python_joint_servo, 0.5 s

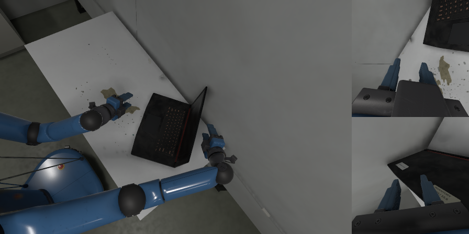R joints 23 62 40 55 -85 -151, 800 -320 283, 52 67 -54, -46 -32 -83, 43. L joints -35 20 110 -41 -85 -41, 612 18 231, 82 22 -53, -44 -34 -83, 43. Torso joints 591. Camera 431 -349 1073, 34 19 -92, 78 -61 16
right.servo_j([0.396, 1.087, 0.705, 0.959, -1.476, -2.643])
right.gripper.move(0.043)
left.servo_j([-0.615, 0.346, 1.912, -0.713, -1.485, -0.714])
left.gripper.move(0.043)
torso.move(0.591)

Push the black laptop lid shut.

right.servo_j([0.396, 1.089, 0.723, 0.957, -1.488, -2.627])
left.servo_j([-0.616, 0.356, 1.923, -0.712, -1.502, -0.727])
torso.move(0.566)
